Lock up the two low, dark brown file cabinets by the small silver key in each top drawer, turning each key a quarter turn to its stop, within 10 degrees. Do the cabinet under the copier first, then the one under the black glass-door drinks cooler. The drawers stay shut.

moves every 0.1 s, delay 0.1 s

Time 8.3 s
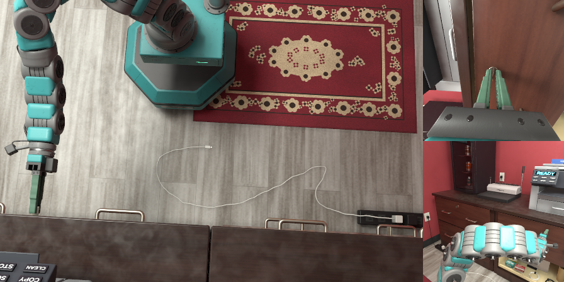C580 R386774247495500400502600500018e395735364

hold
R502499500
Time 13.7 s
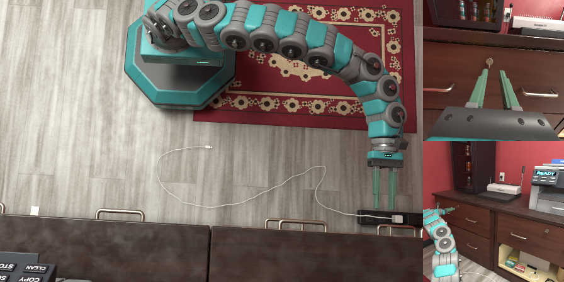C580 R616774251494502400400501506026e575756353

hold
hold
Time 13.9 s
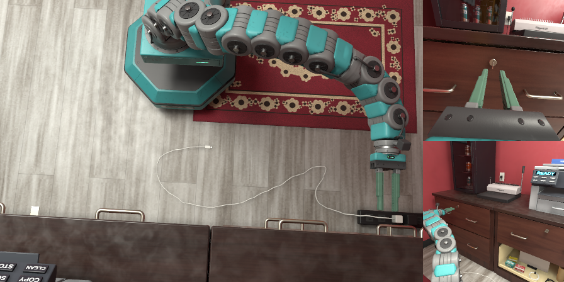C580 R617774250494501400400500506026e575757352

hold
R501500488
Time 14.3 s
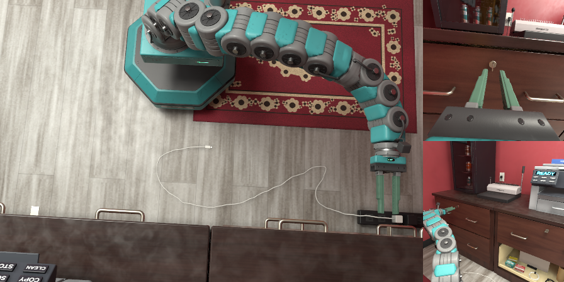C580 R616774245494500400400500506026e574759348

R501501474500500500492
R501502479
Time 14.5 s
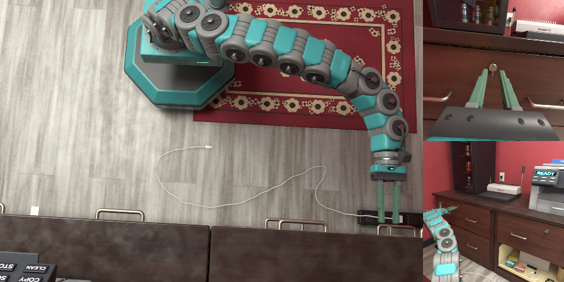C580 R616774240494500400400500506020e574761343

R502501486
R502500493
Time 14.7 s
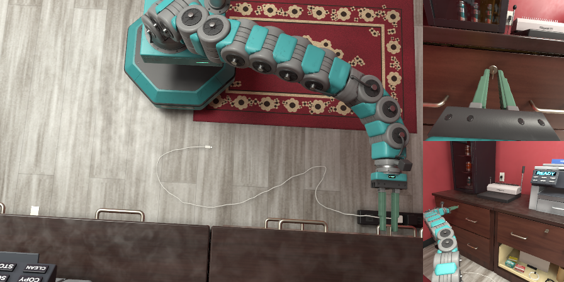C580 R616774236494500400400500506018e574763340

hold
hold
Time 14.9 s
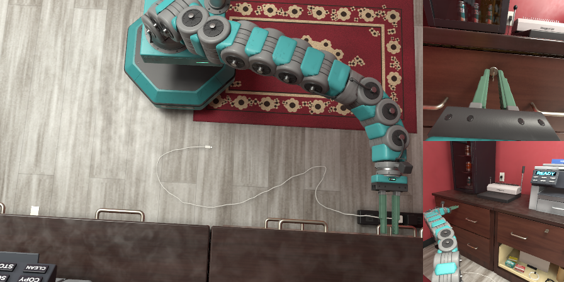C580 R616774236494500400400500506018e574763340

R501502500500499500482
hold
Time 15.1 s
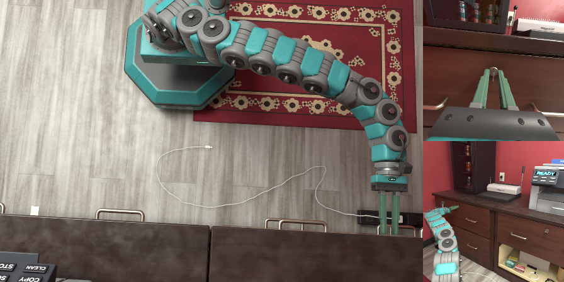C580 R616774236495500400400500505018e574763340

hold
hold
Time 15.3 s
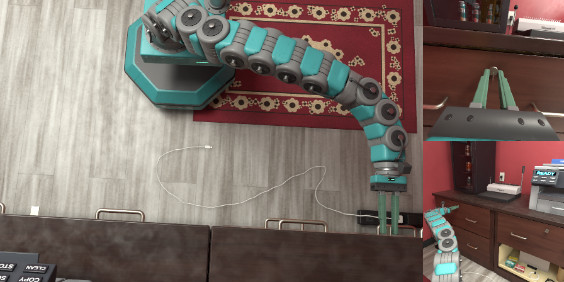C580 R616774236495500400400500505018e573763340

hold
hold
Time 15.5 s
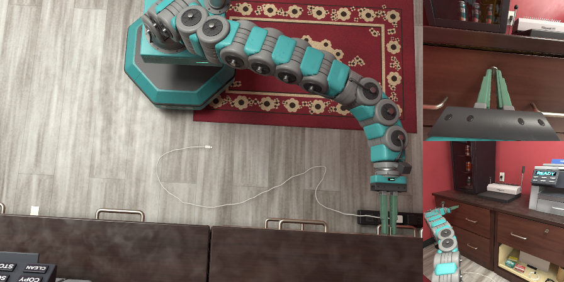C580 R616774236495500400400500505002e573763340

R501500501499500499500
R501501500499500493500
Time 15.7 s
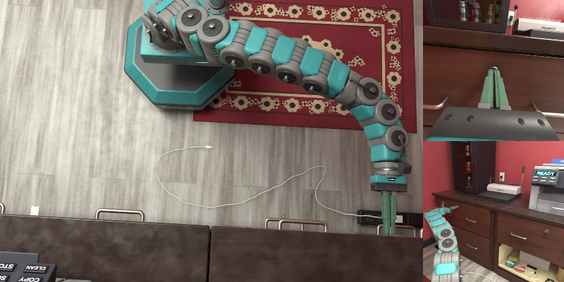C580 R616774236495500400400501505002e573763340

R501501499499500484500
R501501499498500471500
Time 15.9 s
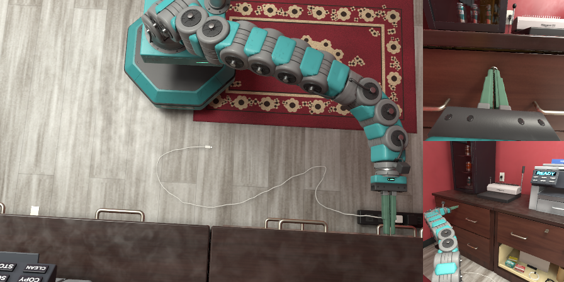C580 R616774236495500400401512505002e573763339

R501500499497500460500
R501500499497500452500
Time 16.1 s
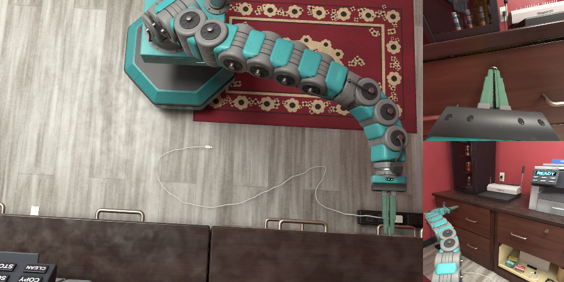C580 R616774236495500400409540505002e572765339

R502500499496500449500
R502500498496500450500e485517489
